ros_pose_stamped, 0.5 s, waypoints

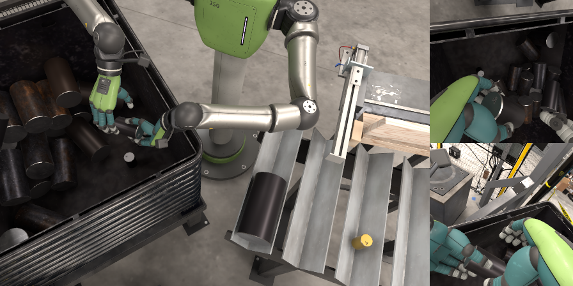R 595 -132 677, -1 17 -99, 100 0 -1, 75, tips 15 2 124, 21 92 125, 4 92 126, -13 93 122, -28 94 107. L 591 -120 617, -1 -98 -18, -26 -17 95, 42, tips 15 -23 124, 21 -81 126, 4 -80 126, -12 -71 121, -27 -87 110. Camera 936 250 1492, -41 -12 -90, -38 92 5
right_pose: {position: {x: 0.5949, y: -0.1324, z: 0.6767}, orientation: {x: -0.706, y: -0.703, z: -0.056, w: 0.064}}
right_gripper: {position: 0.0751}
right_thumb: {thumb_x: 0.0151, thumb_y: 0.0018, thumb_z: 0.1243}
right_index: {index_x: 0.0209, index_y: 0.0918, index_z: 0.1254}
right_middle: {middle_x: 0.0037, middle_y: 0.0920, middle_z: 0.1255}
right_ring: {ring_x: -0.0127, ring_y: 0.0928, ring_z: 0.1215}
right_little: {little_x: -0.0278, little_y: 0.0939, little_z: 0.1075}
left_pose: {position: {x: 0.5908, y: -0.1196, z: 0.6171}, orientation: {x: 0.761, y: -0.102, z: 0.081, w: 0.635}}
left_gripper: {position: 0.0425}
left_thumb: {thumb_x: 0.0148, thumb_y: -0.0228, thumb_z: 0.1236}
left_index: {index_x: 0.0209, index_y: -0.0805, index_z: 0.1255}
left_middle: {middle_x: 0.0040, middle_y: -0.0800, middle_z: 0.1258}
left_ring: {ring_x: -0.0124, ring_y: -0.0712, ring_z: 0.1212}
left_little: {little_x: -0.0273, little_y: -0.0874, little_z: 0.1098}

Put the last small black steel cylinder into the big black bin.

right_pose: {position: {x: 0.5900, y: -0.1301, z: 0.6532}, orientation: {x: -0.704, y: -0.706, z: -0.055, w: 0.060}}
right_gripper: {position: 0.0756}
right_thumb: {thumb_x: 0.0153, thumb_y: 0.0014, thumb_z: 0.1250}
right_index: {index_x: 0.0209, index_y: 0.0919, index_z: 0.1254}
right_middle: {middle_x: 0.0038, middle_y: 0.0922, middle_z: 0.1255}
right_ring: {ring_x: -0.0126, ring_y: 0.0925, ring_z: 0.1214}
right_little: {little_x: -0.0277, little_y: 0.0939, little_z: 0.1081}
left_pose: {position: {x: 0.5895, y: -0.1198, z: 0.6198}, orientation: {x: 0.760, y: -0.103, z: 0.082, w: 0.636}}
left_gripper: {position: 0.0275}
left_thumb: {thumb_x: 0.0173, thumb_y: -0.0476, thumb_z: 0.1162}
left_index: {index_x: 0.0202, index_y: -0.0581, index_z: 0.1214}
left_middle: {middle_x: 0.0052, middle_y: -0.0640, middle_z: 0.1218}
left_ring: {ring_x: -0.0125, ring_y: -0.0711, ring_z: 0.1212}
left_little: {little_x: -0.0275, little_y: -0.0888, little_z: 0.1090}
